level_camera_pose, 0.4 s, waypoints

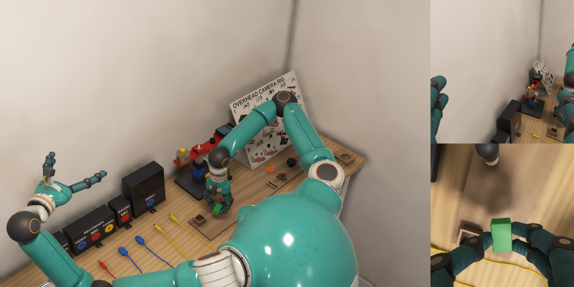R 34 1213 1155, 1 100 0, 92 -1 -39, 18, tips 0 -18 145, 12 17 146, -12 17 146. L -358 825 926, 27 7 96, 95 12 -27, 126, tips 0 75 145, 12 -74 147, -12 -74 147. Base. Camera 1297, 1 62 78, 100 -2 0
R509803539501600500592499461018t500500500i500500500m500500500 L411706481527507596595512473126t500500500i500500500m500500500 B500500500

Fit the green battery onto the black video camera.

R511783554502600498567498426003t500518492i500485495m500487495
